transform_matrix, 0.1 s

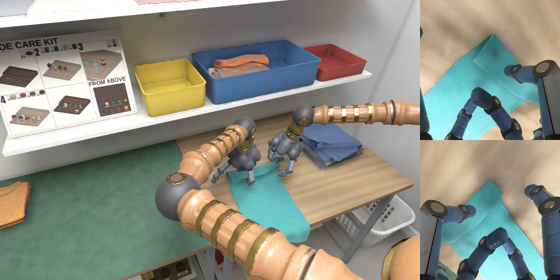R 786 -61 79, 15 16 -98, -99 1 -15, 74, tips 0 -47 179, 93 0 185, 0 47 179, 21 0 139. L 792 91 77, 14 -16 -98, 99 -3 15, 75, tips 0 47 179, 136 0 164, 0 -48 179, 23 0 138. Base. Camera 85 512 920, 72 -27 -64, -35 -94 1
right matrix: 0.011 -0.988 0.155 0.786 -0.988 0.013 0.155 -0.061 -0.155 -0.155 -0.976 0.079; gripper: 0.074; thumb: 0.000 -0.047 0.179; index: 0.093 0.000 0.185; middle: 0.000 0.047 0.179; ring: 0.021 0.000 0.139
left matrix: 0.057 0.988 0.143 0.792 0.986 -0.033 -0.162 0.091 -0.156 0.150 -0.976 0.077; gripper: 0.075; thumb: 0.000 0.047 0.179; index: 0.136 0.000 0.164; middle: 0.000 -0.048 0.179; ring: 0.023 0.000 0.138
base: 0.000 0.000 0.000

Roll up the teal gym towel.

right matrix: -0.002 -0.992 0.123 0.798 -0.993 0.017 0.120 -0.060 -0.121 -0.122 -0.985 0.075; gripper: 0.075; index: 0.110 0.000 0.180; ring: 0.022 0.000 0.138
left matrix: 0.046 0.991 0.125 0.804 0.992 -0.030 -0.122 0.090 -0.118 0.130 -0.985 0.075; index: 0.140 0.000 0.161
